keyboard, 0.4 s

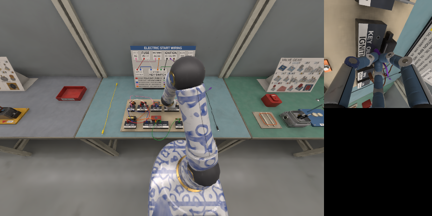R 75 698 519, 18 85 49, 30 -52 80, 2, tips 0 -8 146, 6 6 144, -9 6 145. Base. Head 0 55. Camera 770, 0 82 57, 100 0 0

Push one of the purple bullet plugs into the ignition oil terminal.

> a1 f4 s1 x2 thumb 0 -1 1 middle -1 0 0
